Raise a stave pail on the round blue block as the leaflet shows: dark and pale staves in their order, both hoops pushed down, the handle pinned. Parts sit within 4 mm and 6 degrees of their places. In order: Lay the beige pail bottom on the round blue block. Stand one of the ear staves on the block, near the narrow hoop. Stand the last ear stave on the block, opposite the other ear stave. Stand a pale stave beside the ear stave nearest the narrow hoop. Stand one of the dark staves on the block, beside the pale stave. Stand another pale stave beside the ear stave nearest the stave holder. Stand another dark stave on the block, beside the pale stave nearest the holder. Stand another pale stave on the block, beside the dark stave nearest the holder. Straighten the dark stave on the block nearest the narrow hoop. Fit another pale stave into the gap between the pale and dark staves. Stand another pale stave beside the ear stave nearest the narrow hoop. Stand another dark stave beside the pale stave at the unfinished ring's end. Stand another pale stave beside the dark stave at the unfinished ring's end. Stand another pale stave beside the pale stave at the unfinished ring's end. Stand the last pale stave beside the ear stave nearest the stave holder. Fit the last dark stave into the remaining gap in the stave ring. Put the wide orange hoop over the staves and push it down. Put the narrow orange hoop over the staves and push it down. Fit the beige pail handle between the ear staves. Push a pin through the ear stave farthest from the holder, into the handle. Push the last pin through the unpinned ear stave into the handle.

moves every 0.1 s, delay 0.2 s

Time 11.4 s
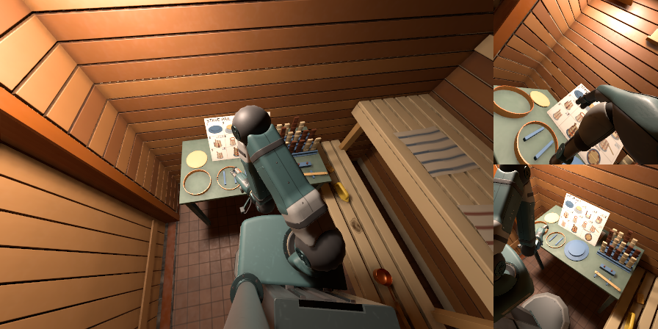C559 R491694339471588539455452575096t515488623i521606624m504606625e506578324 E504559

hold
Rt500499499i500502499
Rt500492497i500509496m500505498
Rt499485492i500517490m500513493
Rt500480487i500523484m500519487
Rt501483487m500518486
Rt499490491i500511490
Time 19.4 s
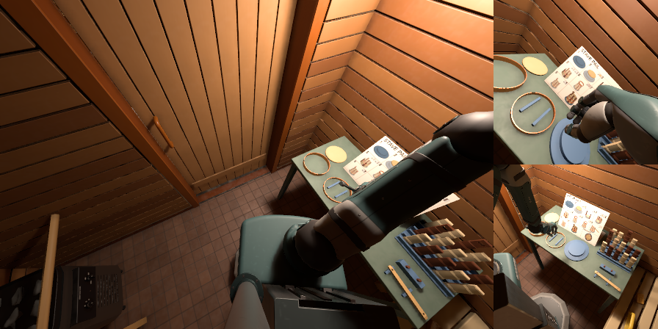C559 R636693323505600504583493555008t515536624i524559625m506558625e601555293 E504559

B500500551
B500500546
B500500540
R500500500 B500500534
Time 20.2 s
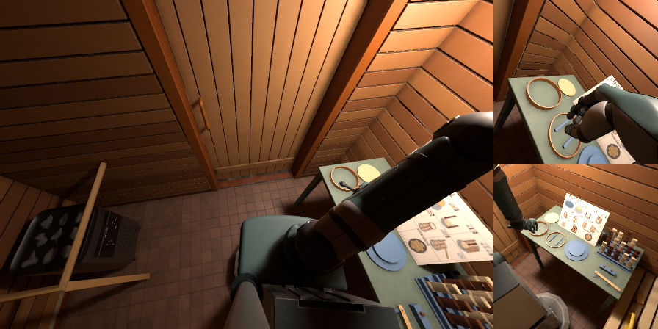C559 R636693323505600504583493555008t515536624i524559625m506558625e600555294 E504559

B502500500
B509500491
R500500501 B521500481
B532499471
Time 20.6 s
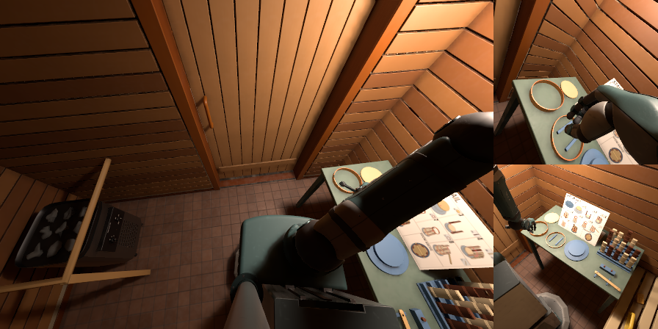C559 R637693323505600504583493555008t515536624i524559625m506558625e600556294 E504559

B542498461
R501500501 B550498454
B557497450
B562497445
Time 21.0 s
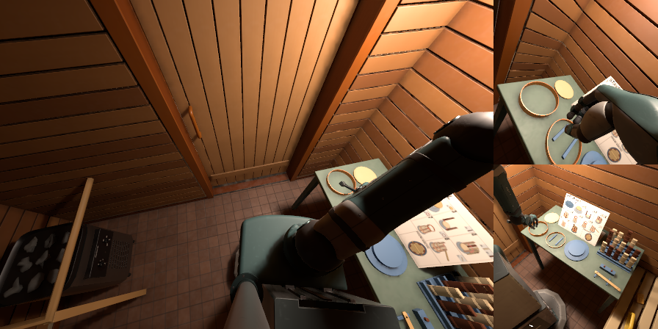C559 R637693323506600504583493555008t515536624i524559625m506558625e599555292 E504559

B564497443
R501501500 B564496442
B563496442
B560497448
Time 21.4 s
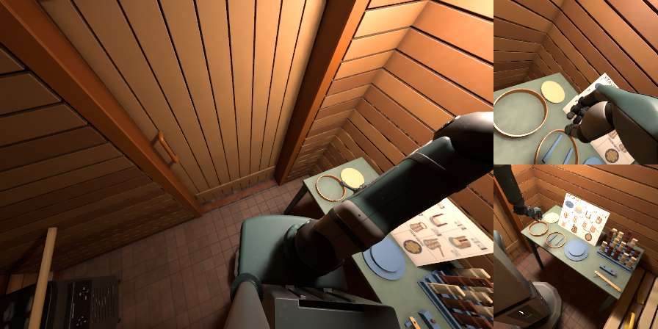C559 R637693322506600504583493555008t515536624i524559625m506558625e599555291 E504559

B555497453
B547498458
B538499467
R500499498 B527499477
